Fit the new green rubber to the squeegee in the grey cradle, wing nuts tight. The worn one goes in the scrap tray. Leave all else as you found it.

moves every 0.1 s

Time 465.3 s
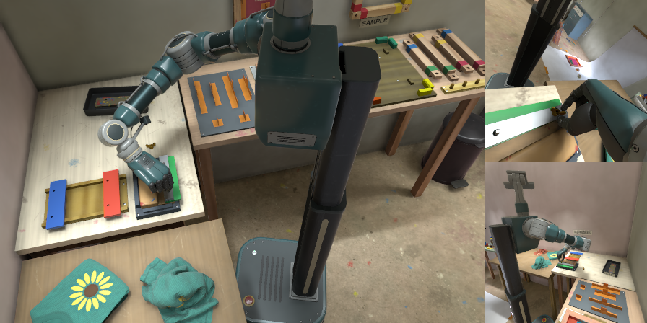C551 R439734420510599494585488449003t516532624i518556624m507545563r490543556l478542551e457668494

Ri498504500m500499505r500499502l500498504
Rt499499501i498504501m500498507r500498506l500499503
Ri499504501m500498505r500499504l501498505
R501500500500500501500i499502501m500500506l501500503
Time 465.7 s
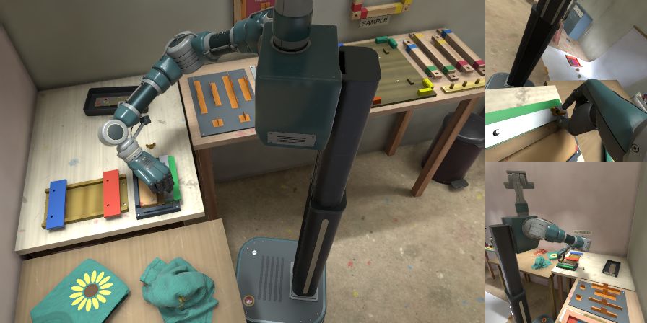C551 R439734420510599494585488449006t515531625i516561625m507542569r490541561l478540556e457668494

R503499504503500506500i499501500r500500502l500500503
R505499509506503511500r500500502l500500502
R505499508507519509500m499501502r500500502e509491526
R504500504504536505500r500500502l501500501e517496533
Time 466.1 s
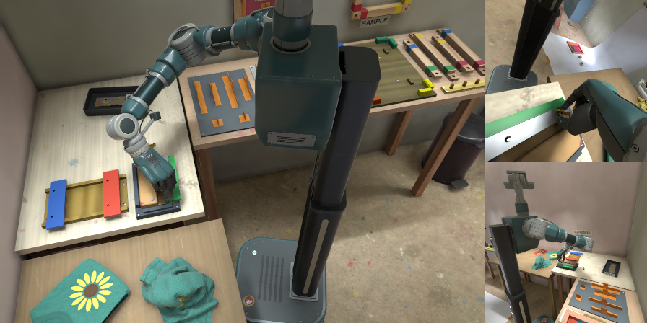C551 R440734424499600501576501435007t515531625i515562625m506544573r490541563l478540558e459666500

R502499501502545502500r500500502l501500501e522499534
R501499500502547501500
R500499499502548501500r500499501
R501500498502547500500r500499501l500499501
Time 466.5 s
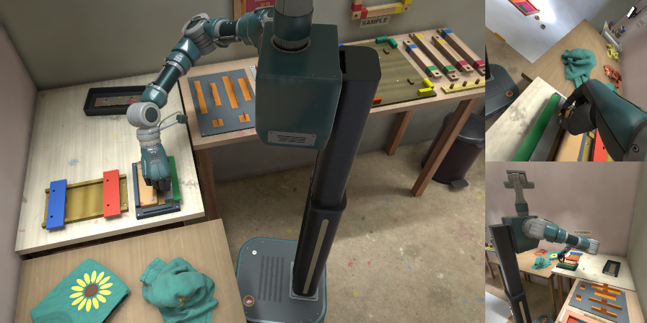C551 R440734424498600505528505404007t515531625i515562625m506544574r490541565l479540559e468665513

R501500499502546499500
R500500499503546499500
R500500499503547499500
R500500499503547499500
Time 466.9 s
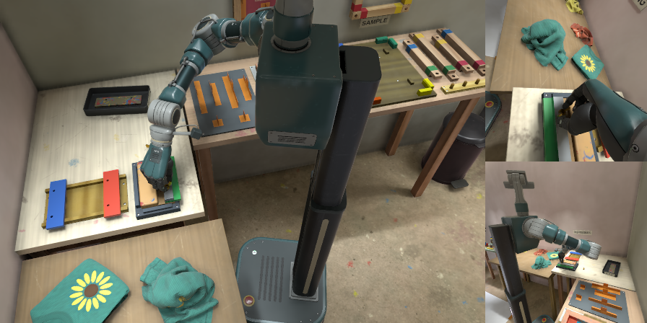C551 R440734424504600508458509410007t515531625i515563625m506544574r490540566l479539560e475668518

R500500499502548499500
R499500499502548498500t500501499
R499500500502548498500
R499500500502546497500e504526478
